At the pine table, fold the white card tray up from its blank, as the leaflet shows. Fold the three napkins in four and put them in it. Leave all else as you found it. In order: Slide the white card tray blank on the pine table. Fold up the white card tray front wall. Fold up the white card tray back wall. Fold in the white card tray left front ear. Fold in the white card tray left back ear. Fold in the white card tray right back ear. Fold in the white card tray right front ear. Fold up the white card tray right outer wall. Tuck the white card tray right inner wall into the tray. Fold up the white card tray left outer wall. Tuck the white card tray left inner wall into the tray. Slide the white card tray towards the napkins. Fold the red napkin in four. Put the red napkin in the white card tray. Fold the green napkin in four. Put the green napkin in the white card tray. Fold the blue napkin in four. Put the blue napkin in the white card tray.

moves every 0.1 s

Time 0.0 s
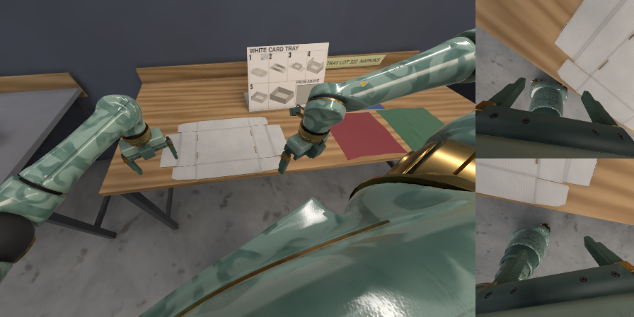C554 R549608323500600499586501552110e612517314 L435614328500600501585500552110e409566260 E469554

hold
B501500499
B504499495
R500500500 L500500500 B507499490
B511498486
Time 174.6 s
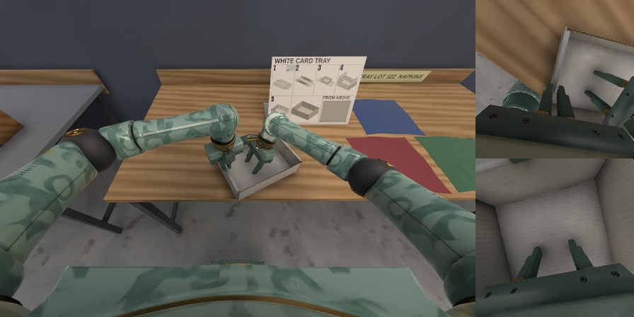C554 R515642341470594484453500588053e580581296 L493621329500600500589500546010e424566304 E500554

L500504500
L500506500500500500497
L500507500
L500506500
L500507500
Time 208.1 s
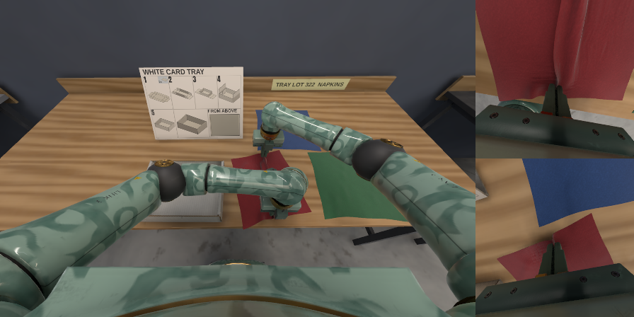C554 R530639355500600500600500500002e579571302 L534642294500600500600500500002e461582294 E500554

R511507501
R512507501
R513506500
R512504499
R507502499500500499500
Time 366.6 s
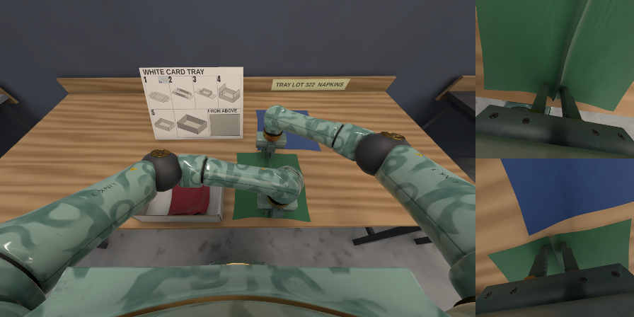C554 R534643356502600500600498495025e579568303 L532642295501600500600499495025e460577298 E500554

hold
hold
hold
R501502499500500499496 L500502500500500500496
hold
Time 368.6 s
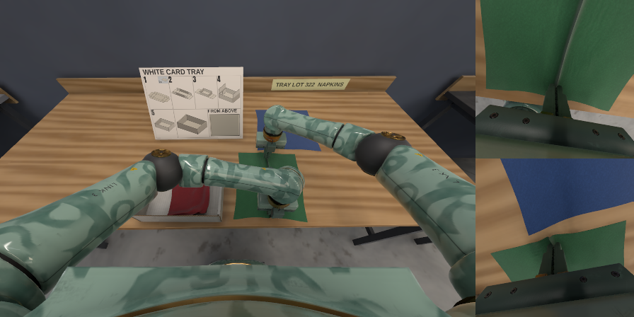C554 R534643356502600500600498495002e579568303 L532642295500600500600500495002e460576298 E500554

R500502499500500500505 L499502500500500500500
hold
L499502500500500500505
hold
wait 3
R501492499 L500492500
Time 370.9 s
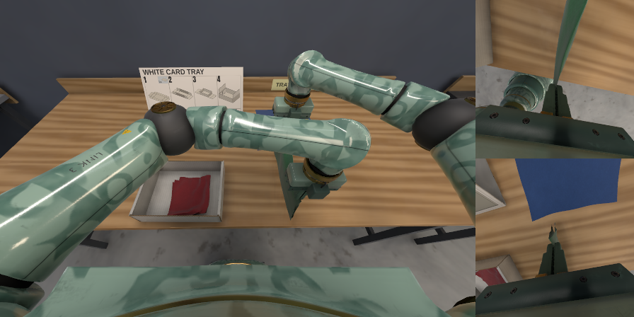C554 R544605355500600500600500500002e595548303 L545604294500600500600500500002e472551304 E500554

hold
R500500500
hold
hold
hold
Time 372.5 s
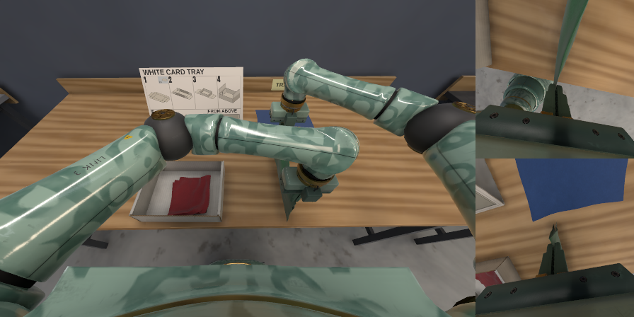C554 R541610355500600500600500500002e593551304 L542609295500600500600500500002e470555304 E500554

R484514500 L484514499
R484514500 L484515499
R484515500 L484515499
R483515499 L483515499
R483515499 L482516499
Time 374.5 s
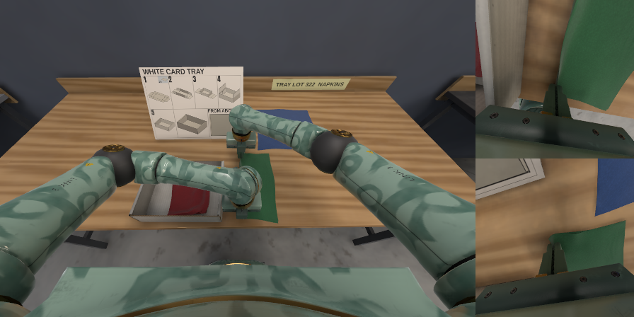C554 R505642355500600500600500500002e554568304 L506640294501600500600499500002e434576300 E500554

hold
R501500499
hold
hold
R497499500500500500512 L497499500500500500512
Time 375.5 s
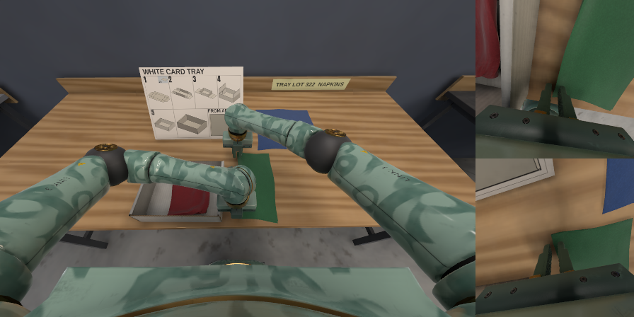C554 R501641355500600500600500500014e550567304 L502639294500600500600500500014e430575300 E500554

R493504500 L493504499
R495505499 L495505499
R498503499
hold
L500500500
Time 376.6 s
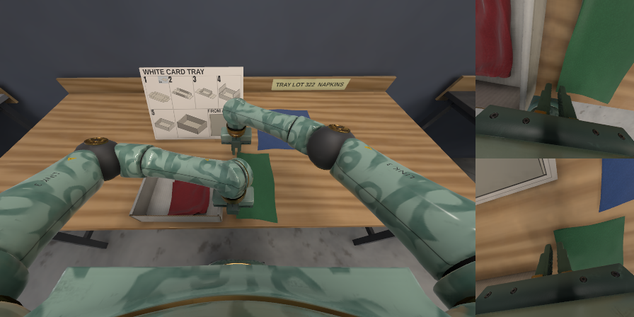C554 R501634355500600501600500500010e551565305 L500632296501600500600499495028e428571302 E500554

R521483503502500500500e530491506 L504486510500513500500
R526486503502500501500e533491505 L504489511500515500506
R529487502502500500500 L505490512500516500500
R531487502503500500497 L505489512500515500505
R531488503503500500500 L505489512500515500500
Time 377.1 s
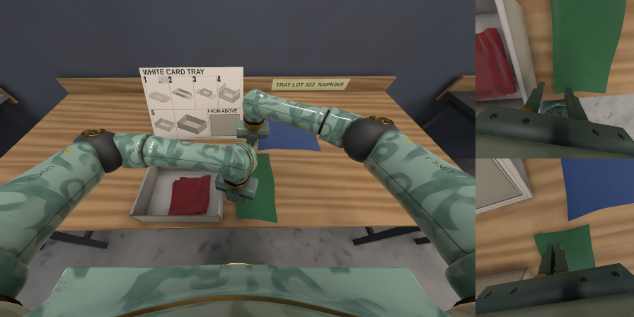C554 R517627357500600506600500500004e570561307 L503626302500600500594500466040e430567304 E500554

R531487503503500500500 L505489512500516500506
R530487502503500500500 L504490512500516500500
R530488502502500500497 L504490512500515500504
R528489503502500500500 L504490511500514500500
R527489503503500499500 L504490510500514500505e505499501
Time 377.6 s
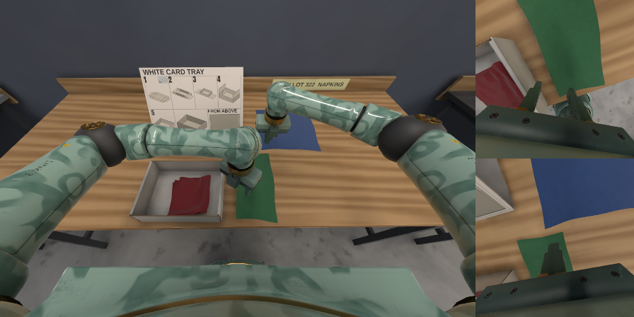C554 R533621359500599512600500500000e586558305 L505621309500600500580500440055e432564306 E500554

R526489502503500499500 L504491510501514500500
R524490501502500500500 L503492509501512500500
R514494501 L502495505500507500500
R504498500 L501498502
hold
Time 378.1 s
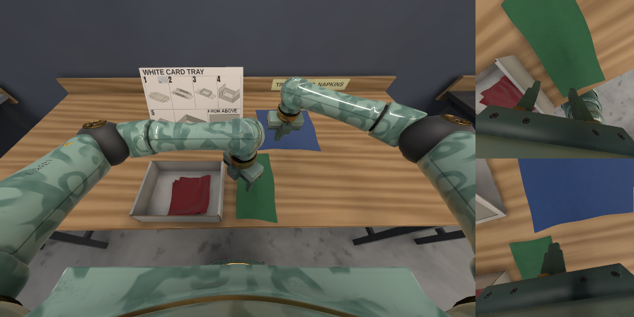C554 R541618360500599514600500501000e594556302 L506618312500600500571500429055e434563306 E500554

hold
L503503502500505500503
L506506505500511500504
L508508507500514500500
L508508507500515500500
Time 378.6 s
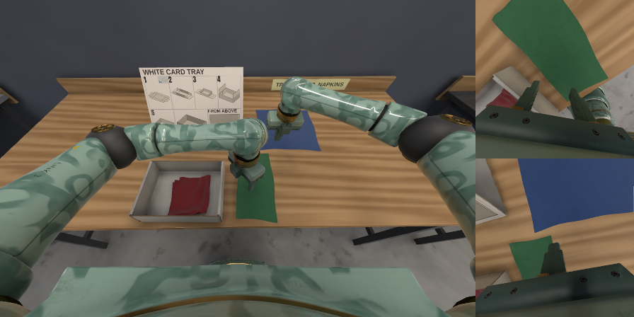C554 R541618359500599514600500500000e594556302 L509621315500600499558500418059e436565306 E500554

L508508507500515500500
L509508507501515500505
L509509508501516500500
L509509508500516499500
L509509508500516499500
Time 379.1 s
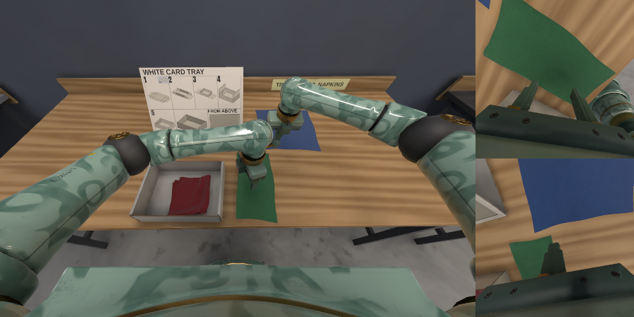C554 R541618359500599514600500500000e594556302 L513625319500600500534500406064e442569304 E500554

L510509508501516500504
L510509508500516500500
L509509507500516500500
L507511506501514499500
L505516505501511499500
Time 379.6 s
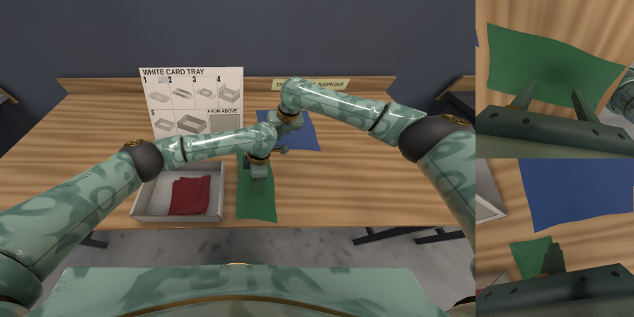C554 R541618359500599514600500500000e594556302 L519632324500600500502500400068e449573302 E500554

L503522503500507500500
L502524501500502500503
L501518500
L500509500
L499505500
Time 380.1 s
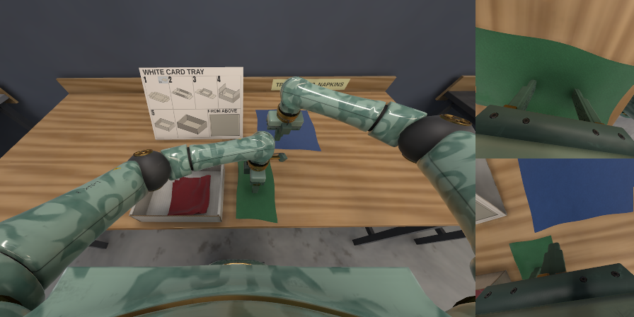C554 R541618359500599514600500500000e594556302 L519641325500600500498500400071e452578299 E500554

L500503499
L500502499
L500502499500500500497
L500502499500500500496
hold
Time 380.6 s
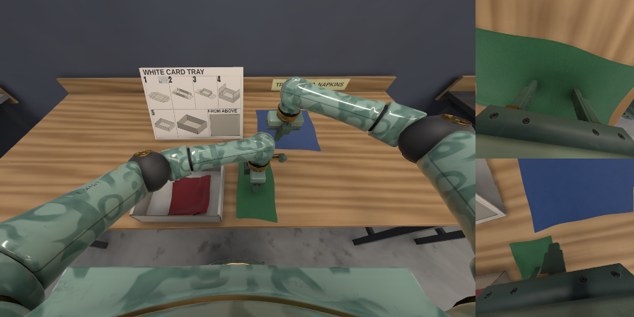C554 R541618360500599514600500500000e594556302 L520642325500600501498501400067e452578299 E500554

L500502499499500500503
hold
hold
L499502499500500500497
hold
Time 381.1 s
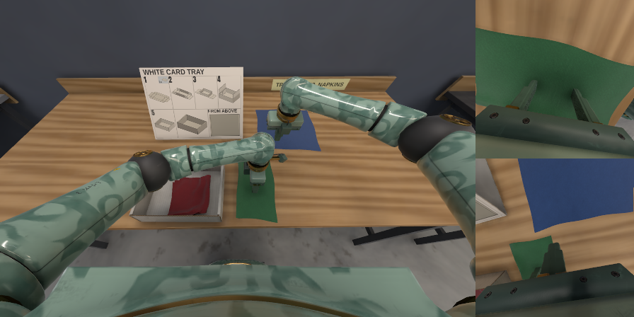C554 R541618359500599514600500500000e594556302 L519642325501600501498501400067e452578299 E500554

L500502499499500500497
hold
hold
L499502499500500501497
hold
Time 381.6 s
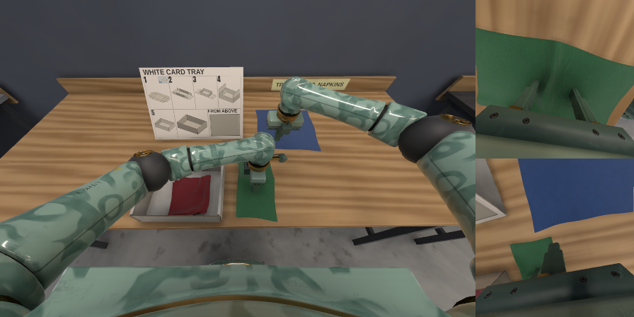C554 R541618360500599514600500500000e594556302 L519642325500600501498501400062e452578299 E500554

L499502499499500500497
hold
hold
L500502499500500500497
hold
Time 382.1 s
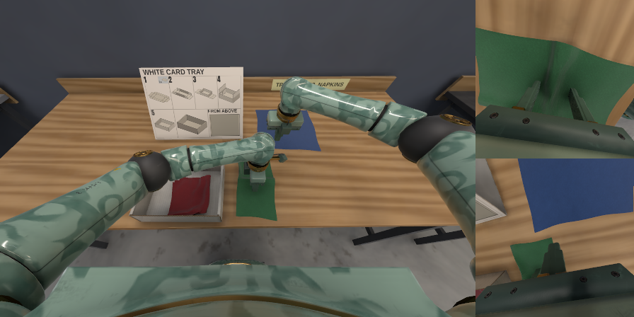C554 R541618360500599514600500500000e594556302 L520642325501600501498501400056e452578299 E500554

L499502499499500500497
hold
hold
L499502499500500501497
hold
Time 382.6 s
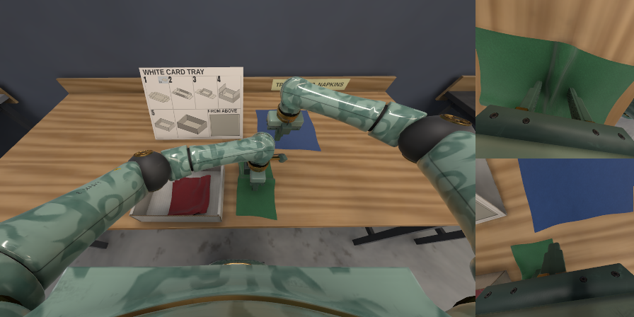C554 R541618360500599514600500500000e594556302 L520642325500600501498501400050e452578299 E500554

hold
hold
L500502499499500500497
L500502499499500500508
L499502499500500500497
hold
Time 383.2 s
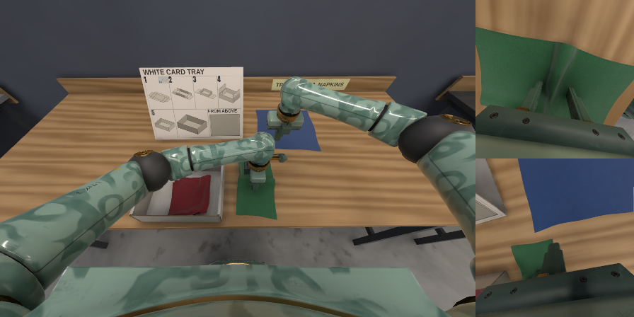C554 R541618360500599514600500500000e594556302 L520642325500600501498501400044e452578299 E500554

L500502499499500500497
hold
hold
hold
L499502499500500500497
L499502499500500500508
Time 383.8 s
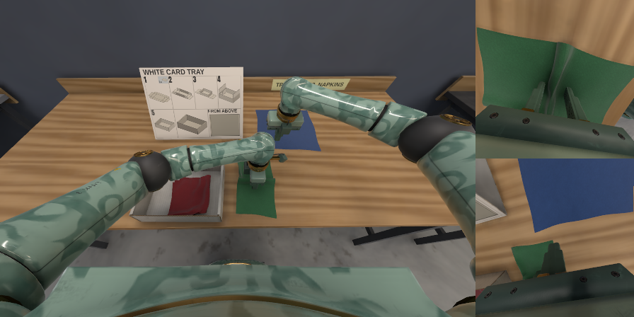C554 R541618360500599514600500500000e594556302 L520642325501600501498501400039e452578299 E500554

L499502499500500500497
hold
hold
hold
L499502499499500501497
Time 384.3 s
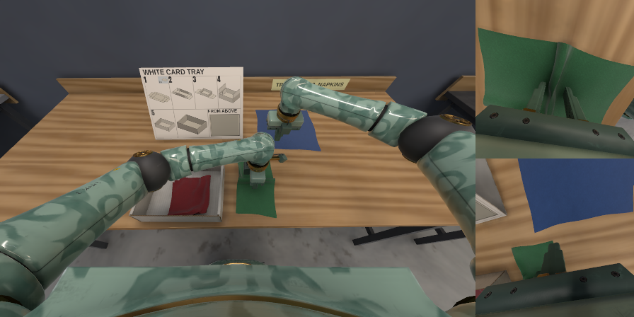C554 R541618360500599514600500500000e594556302 L519642325501600500498500400033e451578299 E500554

L499502499499500501508
L500502499500500500497
hold
hold
L499502499499499501497
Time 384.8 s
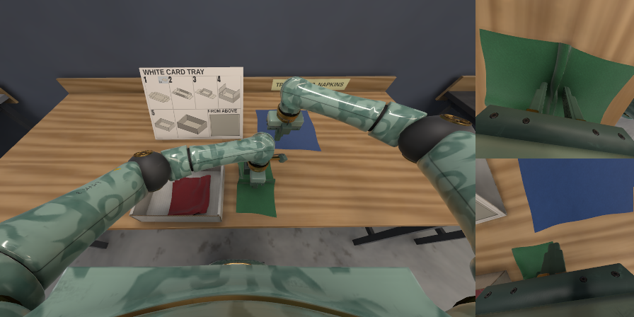C554 R541618360500599514600500500000e594556302 L520642325500600500498500400028e452578299 E500554

hold
L499502499500500500500
L499502499500500500497
hold
L499502499500500500497
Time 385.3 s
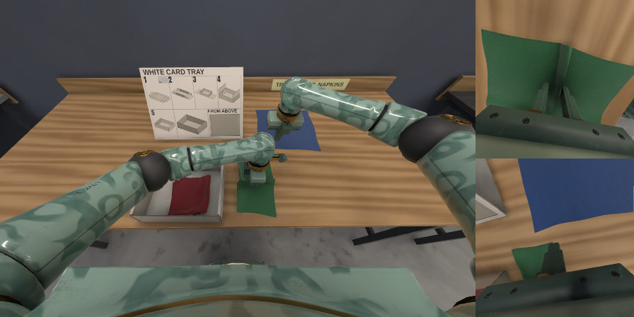C554 R541618360500599514600500500000e594556302 L520642325500600500498500400025e452578299 E500554

hold
hold
L499502499499500501497
hold
L500502500500500500497
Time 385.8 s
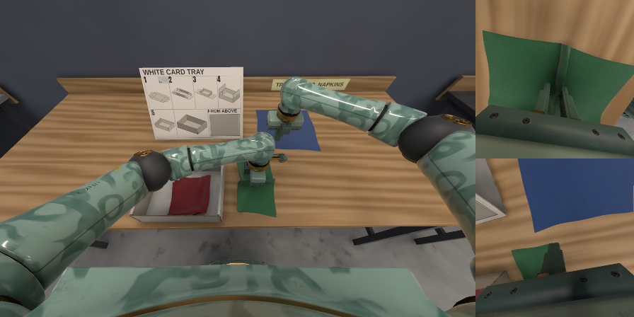C554 R541618360500599514600500500000e594556302 L519642325500600500498500400019e452578299 E500554

hold
L499502499500500500497
hold
hold
hold
L499502499499500500496
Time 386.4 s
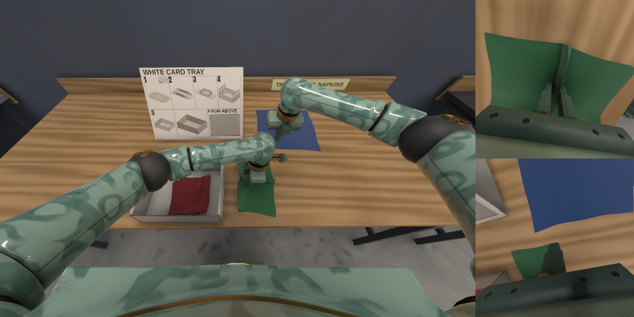C554 R541618360500599514600500500000e594556302 L520642325500600501498501400014e452578299 E500554

hold
L499502499500500500497
hold
L499502499500499501497
hold
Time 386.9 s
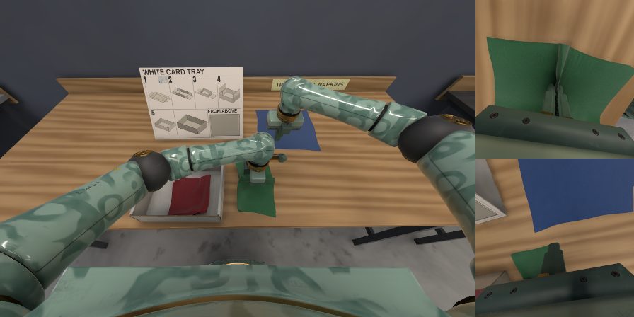C554 R541618360500599514600500500000e594556302 L520642325500600501498501400003e452578299 E500554

hold
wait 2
L499502499499500500505
hold
L499502499500500500500
hold
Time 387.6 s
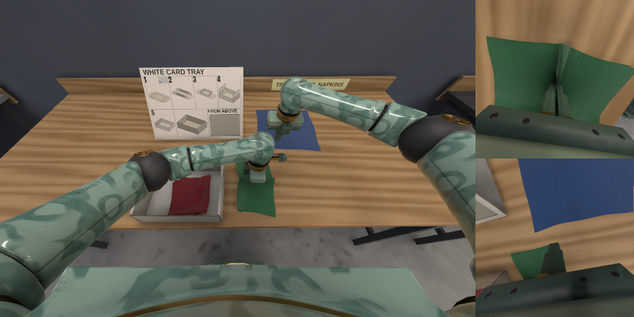C554 R541618359500599514600500500000e594556302 L519642325500600500498500400003e452578299 E500554

hold
hold
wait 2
R508503504501500500500 L500493499
R515507508503500500500 L500485499
R518508510503500500500 L500480500
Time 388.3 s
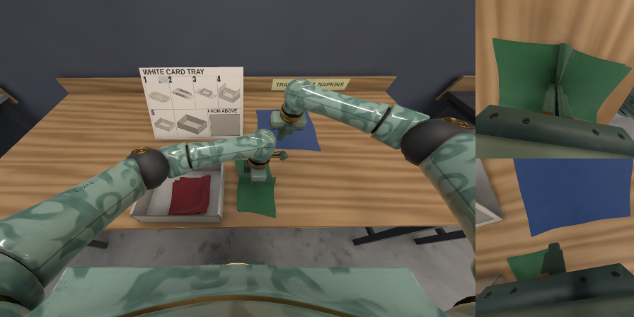C554 R545620362500599516600500501000e596557301 L519637324500600500498500400003e451577300 E500554

R520509510503501500500 L500479499
R520509511504500500500 L499477500
R521509511504500500500 L500477500e498491505
R520509511504500500500 L500476500e499491505
R519509511504500500500 L500476499
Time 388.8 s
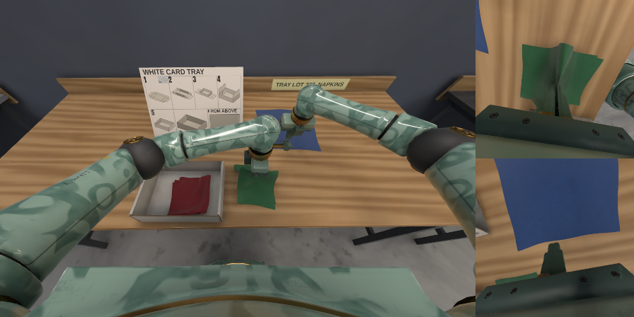C554 R556625368500597523600500501000e599560298 L519625324500600500498500400003e450571303 E500554

R519508510503500500500 L500476500
R517507508503500499500 L500476500
R509504504 L500476499
R502501501 L500477499
L500478500
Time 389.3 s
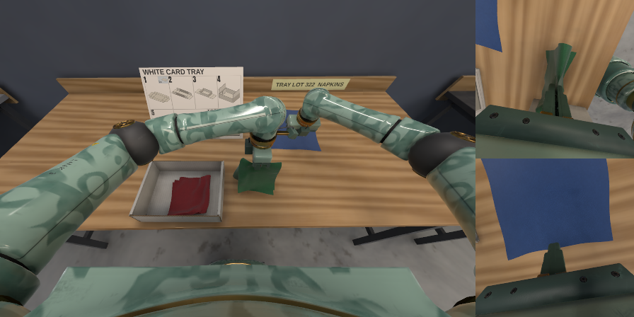C554 R562628371500597526600500500000e601561297 L519612324500600500498500400003e449563306 E500554

L500479500
L500479500
L500481499
L500489499
hold
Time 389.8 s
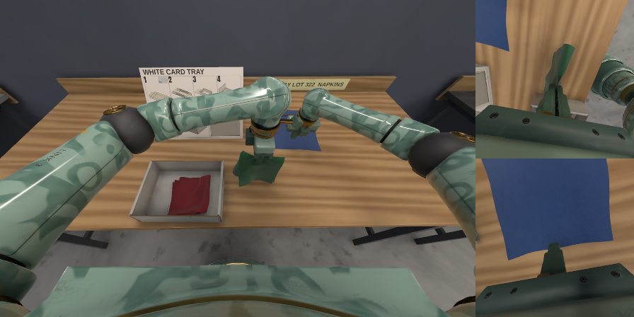C554 R562628371500597526600500500000e601561297 L519603324500600500498500400003e449556309 E500554

hold
hold
hold
hold
hold
